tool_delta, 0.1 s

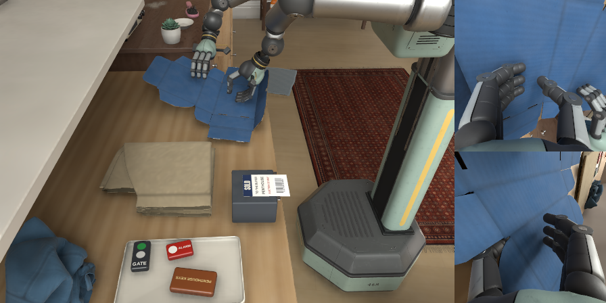R -111 670 1268, -19 68 -71, -17 -74 -66, 44, tips 0 -32 145, 23 30 146, 0 30 147, -23 30 146. L 19 691 1180, -54 84 8, -83 -55 12, 20, tips 0 21 145, 23 -16 145, 0 -16 145, -23 -17 145. Base. Camera 721, -1 64 77, 100 1 0

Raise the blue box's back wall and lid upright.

R500502500500500500498t500501500i500500500m500500500r500500500 L497494508500499500503t500500499i500497501m500497501r500498502 B500500500
